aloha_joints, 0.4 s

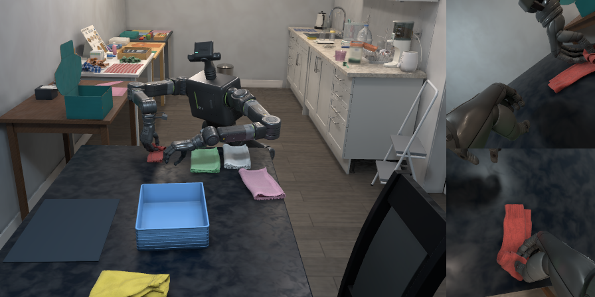R joints 107 10 -92 76 93 -89 58, 512 21 790, -60 -9 -79, 79 12 -61, 4, tips 15 41 122, 21 59 124, 4 60 124, -12 56 121, -27 57 109. L joints 82 66 -73 100 101 -26 -22, 613 238 807, 34 -30 -89, -66 60 -45, 30, tips 15 -24 124, 21 -69 125, 4 -69 125, -12 -69 122, -28 -71 109. Torso joints 133. Base. Camera 1905 1647 1632, -71 -60 -37, -65 76 2
[1.437, 1.156, -1.274, 1.746, 1.755, -0.456, -0.384, 0.31, 0.015, -0.024, 0.124, 0.021, -0.069, 0.125, 0.004, -0.069, 0.125, -0.012, -0.069, 0.122, -0.028, -0.071, 0.109, 1.867, 0.170, -1.602, 1.324, 1.628, -1.561, 1.004, 0.04, 0.015, 0.041, 0.122, 0.021, 0.059, 0.124, 0.004, 0.060, 0.124, -0.012, 0.056, 0.121, -0.027, 0.057, 0.109, 0.133, 0.000, 0.000, 0.000]

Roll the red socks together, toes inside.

[1.436, 1.156, -1.274, 1.745, 1.756, -0.456, -0.385, 0.31, 0.015, -0.023, 0.124, 0.021, -0.069, 0.125, 0.004, -0.069, 0.125, -0.012, -0.069, 0.122, -0.028, -0.071, 0.109, 1.897, 0.241, -1.633, 1.542, 1.450, -1.444, 1.165, 0.00, 0.016, 0.046, 0.121, 0.020, 0.055, 0.123, 0.004, 0.059, 0.123, -0.012, 0.056, 0.121, -0.027, 0.057, 0.109, 0.133, 0.000, 0.000, 0.000]
